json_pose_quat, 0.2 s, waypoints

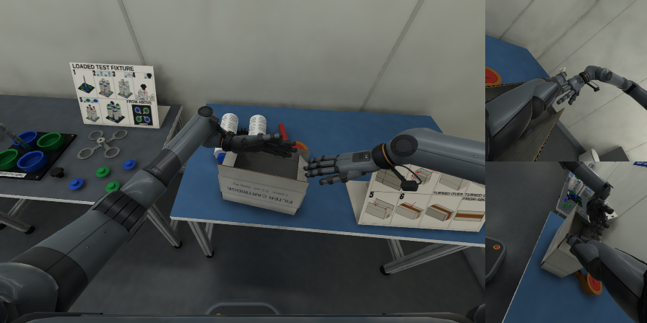R 457 -291 986, -2 -3 -100, 38 92 -4, 28, tips 58 103 74, 33 143 96, 6 153 101, -22 144 97. L 488 -77 1055, -88 -48 -3, -48 88 5, 26, tips 58 -103 74, 33 -140 100, 6 -150 106, -22 -142 101. Base. Head 0 52. Camera 125 0 1517, 62 0 -78, 0 -100 0
{"right": {"position": [0.457, -0.291, 0.986], "rotation": [0.005, -0.194, -0.981, 0.019], "gripper": 0.028, "thumb": [0.058, 0.103, 0.074], "index": [0.033, 0.143, 0.096], "middle": [0.006, 0.153, 0.101], "ring": [-0.022, 0.144, 0.097]}, "left": {"position": [0.488, -0.077, 1.055], "rotation": [0.680, 0.193, -0.691, 0.156], "gripper": 0.026, "thumb": [0.058, -0.103, 0.074], "index": [0.033, -0.140, 0.100], "middle": [0.006, -0.150, 0.106], "ring": [-0.022, -0.142, 0.101]}, "base": [0.000, 0.000, 0.000], "head": [0.001, 0.902]}

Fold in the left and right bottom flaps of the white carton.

{"right": {"position": [0.457, -0.271, 0.956], "rotation": [0.005, -0.195, -0.981, 0.018], "gripper": 0.027, "middle": [0.006, 0.152, 0.101], "ring": [-0.022, 0.144, 0.098]}, "left": {"position": [0.488, -0.081, 1.049], "rotation": [0.679, 0.191, -0.692, 0.153], "gripper": 0.027, "index": [0.033, -0.143, 0.095], "middle": [0.006, -0.153, 0.102], "ring": [-0.021, -0.144, 0.097]}, "head": [0.001, 0.904]}
